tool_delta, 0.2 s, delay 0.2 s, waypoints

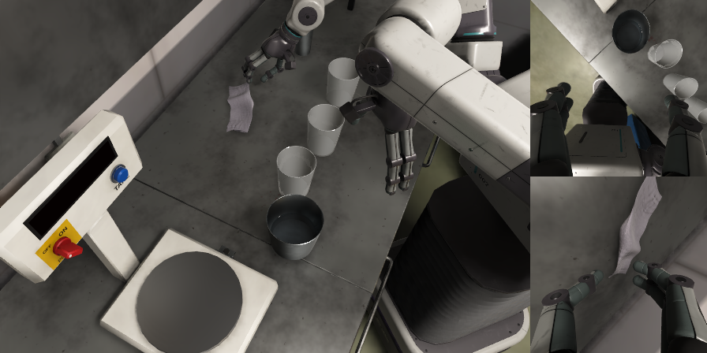R -23 787 886, -54 84 -7, -74 -52 -42, 41, tips 0 -30 146, 12 28 146, -12 28 147. L 181 533 424, 0 100 0, -34 0 94, 126, tips 0 75 145, 12 -74 147, -12 -74 147. Camera 854, 0 82 57, 100 0 0

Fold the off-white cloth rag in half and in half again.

R505511498511512473499t500500500i500500500m500500500 L500501500500500500500
